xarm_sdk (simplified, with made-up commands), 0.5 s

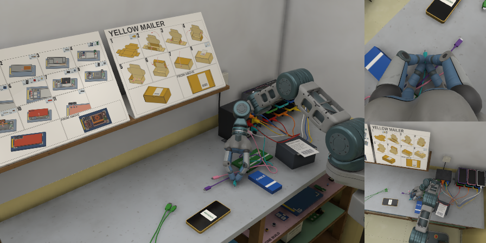R 243 -491 24, 53 40 -75, 0 -88 -47, 8, tips 0 -15 156, 13 0 155, 0 12 157, -12 0 157. Base. Camera 1111 219 854, -57 -67 -47, -76 65 -1
arm.set_servo_cartesian([243.0, -491.3, 23.9, -147.8, -27.8, -16.2])
arm.set_gripper_position(41)
arm.move_thumb(0.0, -14.5, 156.1)
arm.move_index(13.3, 0.0, 155.4)
arm.move_middle(0.0, 12.1, 156.6)
arm.move_ring(-11.7, 0.0, 156.6)
base.move(0.0, 0.0, 0.0)

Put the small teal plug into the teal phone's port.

arm.set_servo_cartesian([250.0, -486.2, 23.6, -147.8, -27.8, -16.2])
arm.set_gripper_position(68)
arm.move_thumb(0.0, -15.3, 157.2)
arm.move_index(16.0, 0.0, 157.1)
arm.move_middle(0.0, 15.8, 157.2)
arm.move_ring(-15.5, 0.0, 157.3)
